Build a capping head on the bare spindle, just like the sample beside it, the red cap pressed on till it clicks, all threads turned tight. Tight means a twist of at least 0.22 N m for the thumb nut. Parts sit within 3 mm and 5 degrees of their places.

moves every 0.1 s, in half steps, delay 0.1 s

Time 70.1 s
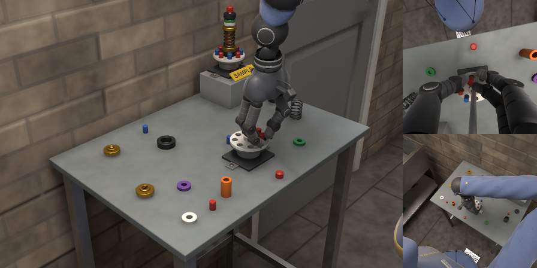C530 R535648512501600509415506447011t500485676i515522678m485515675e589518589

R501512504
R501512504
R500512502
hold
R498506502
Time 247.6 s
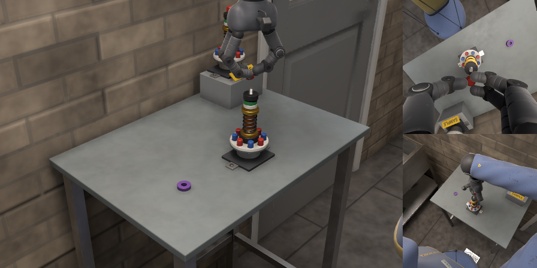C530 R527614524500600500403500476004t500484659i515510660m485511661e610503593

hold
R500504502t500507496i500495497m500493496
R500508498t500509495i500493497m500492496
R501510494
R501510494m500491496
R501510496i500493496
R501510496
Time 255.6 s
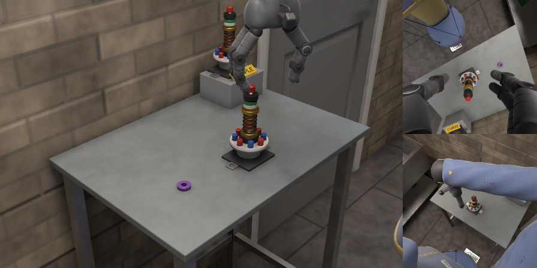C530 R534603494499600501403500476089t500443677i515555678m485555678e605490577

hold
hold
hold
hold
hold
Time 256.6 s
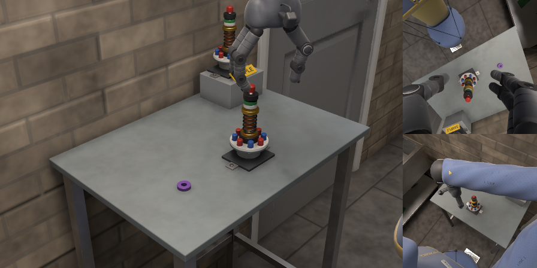C530 R534603493500600500403500476089t500443677i515555678m485555678e605490577

done
